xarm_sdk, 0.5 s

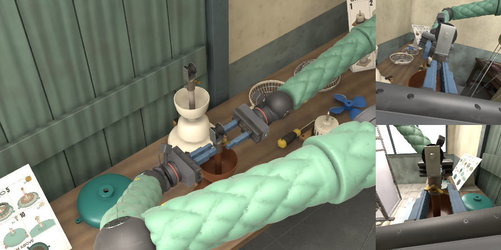R 519 367 296, -17 98 -4, 97 18 19, 36. L 501 424 300, 18 -98 -1, -98 -18 0, 9. Camera -432 891 1440, 65 -28 -70, -45 -89 -6
right.set_servo_cartesian([518.6, 367.0, 296.4, 101.1, -78.8, 179.1])
right.set_gripper_position(276)
left.set_servo_cartesian([500.7, 424.0, 300.1, 175.3, -89.3, -75.2])
left.set_gripper_position(68)

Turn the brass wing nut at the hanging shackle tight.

right.set_servo_cartesian([545.8, 371.9, 320.4, 100.8, -78.8, 179.6])
left.set_servo_cartesian([501.0, 424.1, 300.0, 179.0, -89.2, -78.7])
left.set_gripper_position(0)
